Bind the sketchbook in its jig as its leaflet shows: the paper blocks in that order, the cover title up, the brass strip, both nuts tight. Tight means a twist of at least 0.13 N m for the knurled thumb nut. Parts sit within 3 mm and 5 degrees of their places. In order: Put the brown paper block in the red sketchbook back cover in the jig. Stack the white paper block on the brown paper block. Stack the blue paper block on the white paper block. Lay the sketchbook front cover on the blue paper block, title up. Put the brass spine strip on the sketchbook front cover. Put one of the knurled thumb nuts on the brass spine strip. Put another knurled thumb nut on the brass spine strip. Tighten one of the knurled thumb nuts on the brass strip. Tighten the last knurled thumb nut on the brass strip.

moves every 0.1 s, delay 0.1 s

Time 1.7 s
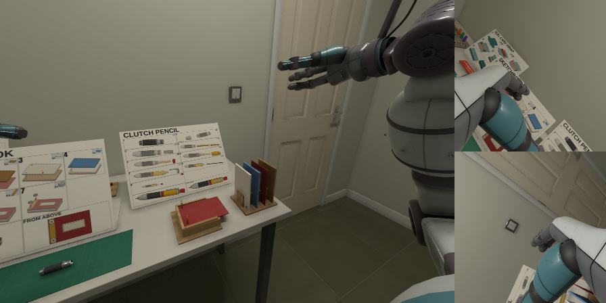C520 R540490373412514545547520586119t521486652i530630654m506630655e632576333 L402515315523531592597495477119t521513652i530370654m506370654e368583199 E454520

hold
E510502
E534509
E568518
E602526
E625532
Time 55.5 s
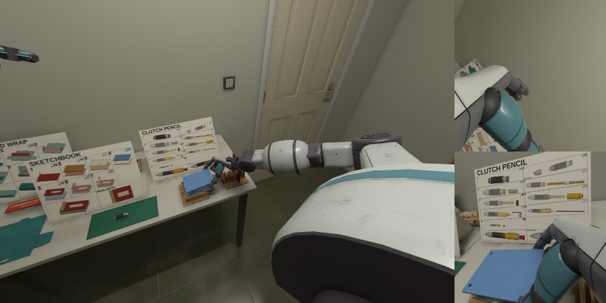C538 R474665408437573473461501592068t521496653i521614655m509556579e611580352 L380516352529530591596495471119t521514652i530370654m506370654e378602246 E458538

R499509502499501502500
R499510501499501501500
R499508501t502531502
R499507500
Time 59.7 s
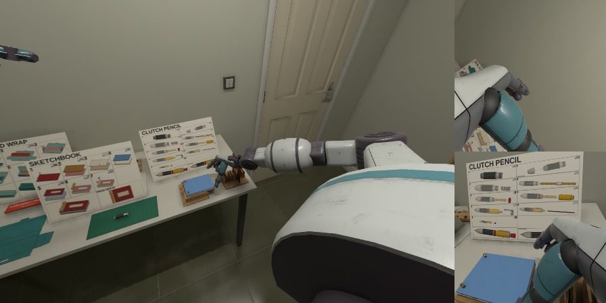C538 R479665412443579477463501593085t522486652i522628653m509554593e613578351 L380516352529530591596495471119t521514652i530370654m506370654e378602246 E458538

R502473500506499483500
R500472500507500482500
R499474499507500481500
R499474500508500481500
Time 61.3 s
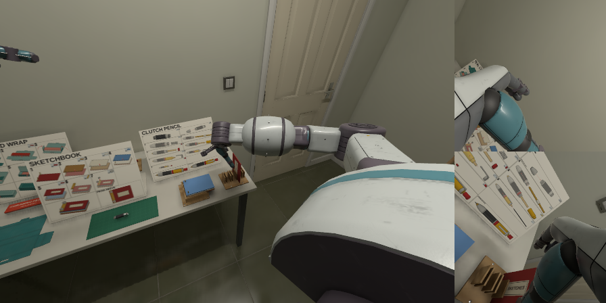C538 R499640420537592515462500592085t521486652i522628653m509554593e601576360 L380516352529530591596495471119t521514652i530370654m506370654e378602246 E458538

R520501510507499481500
R520500509507500482500
R518500508506500483500
R514502506505500487500
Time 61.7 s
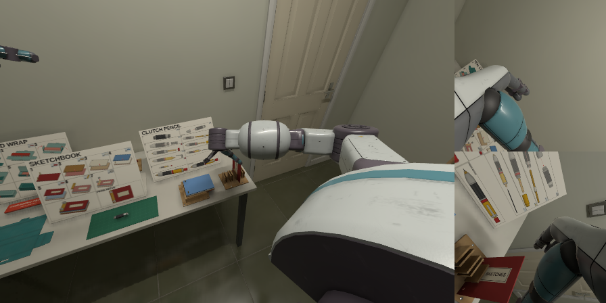C538 R508639424558578524462500592085t521486652i522628653m509554593e598578361 L380516352529530591596495471119t521514652i530370654m506370654e378602246 E458538

R509502505503500491500
R505501502502500495500
hold
R500500500
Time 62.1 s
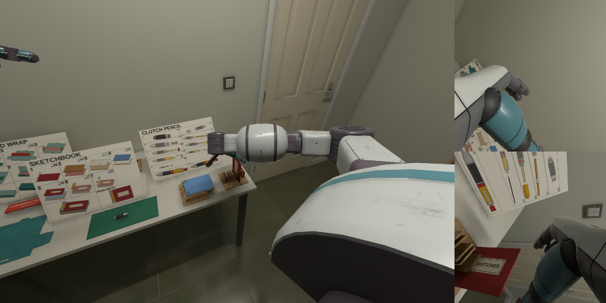C538 R512639426566570527462501592085t521486652i522628653m509554593e596579362 L380516352529530591596495471119t521514652i530370654m506370654e378602246 E458538

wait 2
R500506500
R500513500
R500521500e497505500
R500525500e496506500
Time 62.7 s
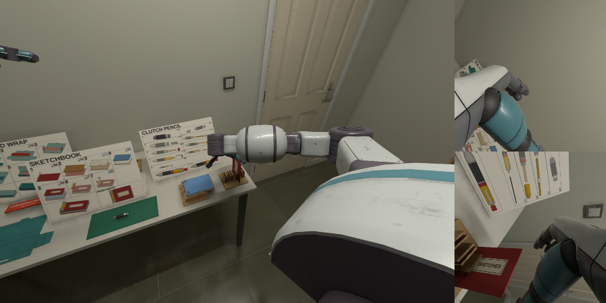C538 R511641426566570527461501592085t521486652i522628653m509554593e596580362 L380516352529530591596495471119t521514652i530370654m506370654e378602246 E458538

R500525500
R500521500
R500516500
R500511500
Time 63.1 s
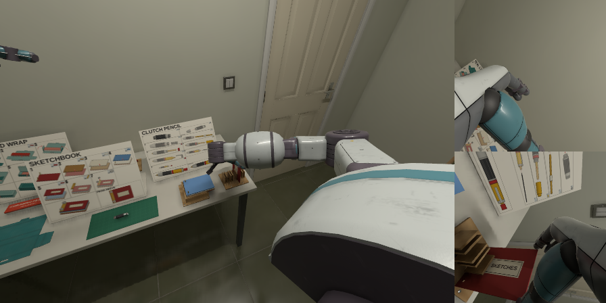C538 R512651426566570527462501592085t521486652i522628653m509554593e594583361 L380516352529530591596495471119t521514652i530370654m506370654e378602246 E458538

hold
hold
R500500500
hold
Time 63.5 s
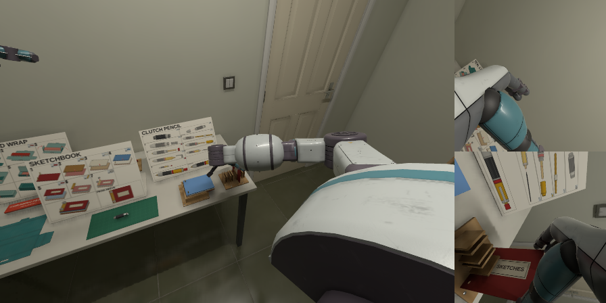C538 R512654426566570527461501592085t521486652i522628653m509554593e594584361 L380516352529530591596495471119t521514652i530370654m506370654e378602246 E458538

hold
Rt500504501i500496501
Rt500507501i500493501
Rt500510501i500491501
Rt500510501i500492500
Rt500506502i500501500
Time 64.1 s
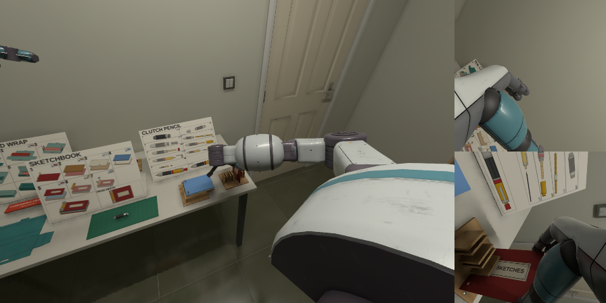C538 R511654426566570527461501592074t522492653i522618656m509554593e594584361 L380516352529530591596495471119t521514652i530370654m506370654e378602246 E458538

Rt500517503i500489501m500500497
Rt500527503i501477503m500499496
Rt500530502i501470503
Ri501471502m500500496
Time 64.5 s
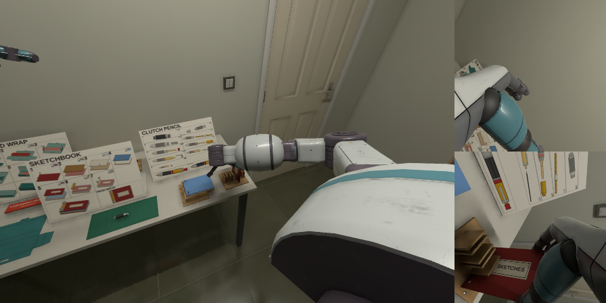C538 R512654426566570527462501592068t521497654i522618656m509554590e594584361 L380516352529530591596495471119t521514652i530370654m506370654e378602246 E458538

Rt501529501m500500496
Rm500500496
Rm500500496
R500498500
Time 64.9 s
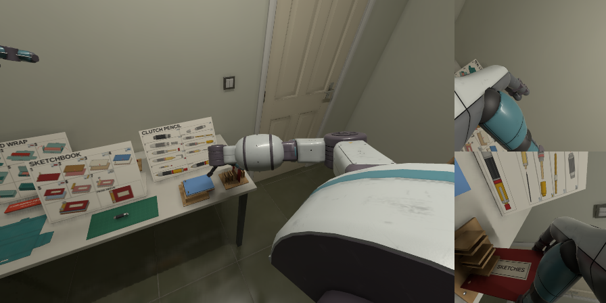C538 R512654426566570527461501592068t521497654i522617656m509554586e594584361 L380516352529530591596495471119t521514652i530370654m506370654e378602246 E458538

R500495500m500500496
R500487500
R500478500m500501497
R500471500
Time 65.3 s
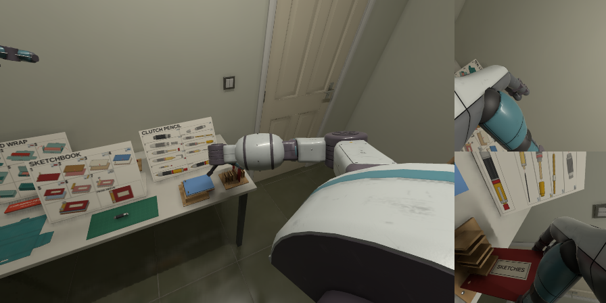C538 R512652426566570527461501592068t522497654i522616656m509554582e594583361 L380516352529530591596495471119t521514652i530370654m506370654e378602246 E458538

R499467499499500502500
R497467498497500506500m500501498
R497472498495500511500
R496479497494500515500
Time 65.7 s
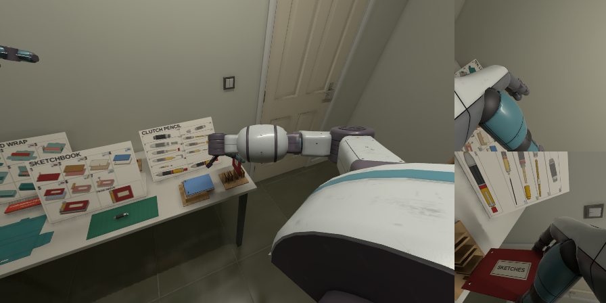C538 R511639426563573526461501592069t522497654i521616656m509555580e597579362 L380516352529530591596495471119t521514652i530370654m506370654e378602246 E458538

R495484497493500517500e519479496
R492488496492500518500
R490492495492501519500
R485498493492501519500
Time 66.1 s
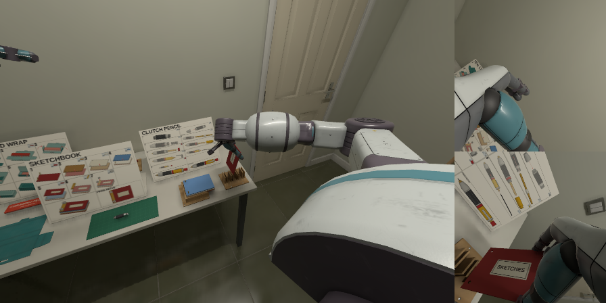C538 R508632424546587519461501592069t522497654i521616656m509556578e604571360 L380516352529530591596495471119t521514652i530370654m506370654e378602246 E458538

R481505491492500519500
R478511490492500519500
R476513490492500520500
R475515489492500520500
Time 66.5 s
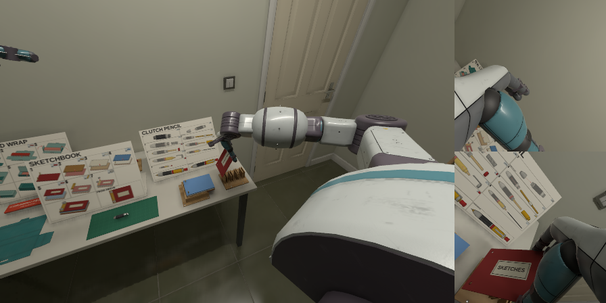C538 R500634420523597509461501592069t522497654i521616656m509556578e608568358 L380516352529530591596495471119t521514652i530370654m506370654e378602246 E458538

R476515489492500520500
R476516489492500519500
R476516489493500519500
R477518489493500520500
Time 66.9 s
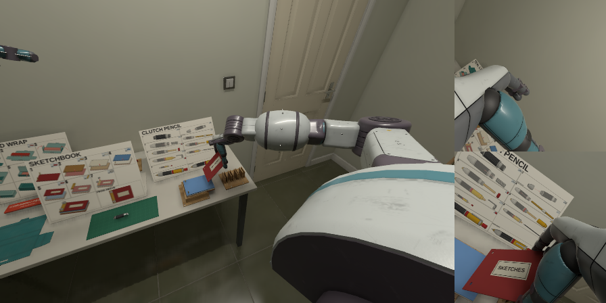C538 R488640414494600496461502592069t522497654i521616656m509556578e611570356 L380516352529530591596495471119t521514652i530370654m506370654e378602246 E458538

R481520491492500520500
R485523493492500520500
R489527496492500520500
R492530497492500520500
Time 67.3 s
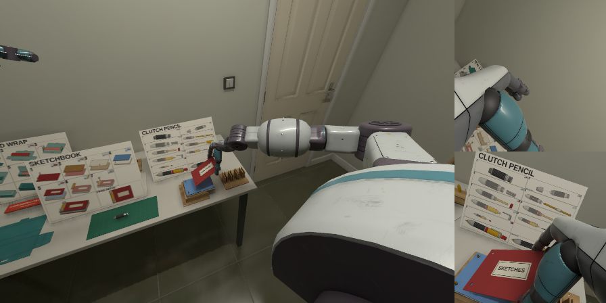C538 R480647411472595487461501592069t522497654i521616656m509556578e612571355 L380516352529530591596495471119t521514652i530370654m506370654e378602246 E458538

R494531498493500519500e502509495
R495531497493500519500
R495530497493500518500
R497527498494500515500
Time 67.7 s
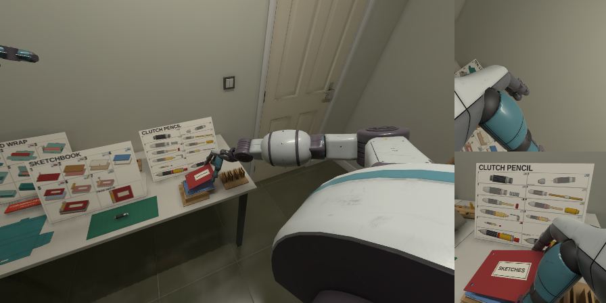C538 R475658409448583477461501592069t521497654i521616656m509556578e612575353 L380516352529530591596495471119t521514652i530370654m506370654e378602246 E458538

R497519499496501511500
R498510500498501507500
R499506499
hold
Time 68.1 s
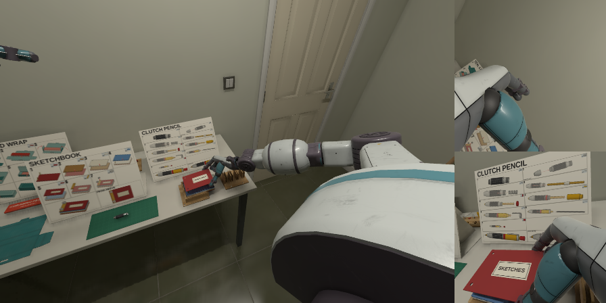C538 R473665408436572473461500592069t521497654i521616656m509556578e611580352 L380516352529530591596495471119t521514652i530370654m506370654e378602246 E458538

Rt499529502i502472502
hold
hold
R500502500
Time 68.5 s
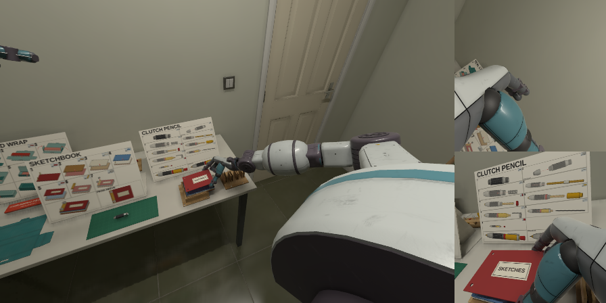C538 R473666409435571473461500592069t520496654i522616656m509556578e611580353 L380516352529530591596495471119t521514652i530370654m506370654e378602246 E458538

R499505500500499499500t502529502
R499507500
R498507501
R500508500
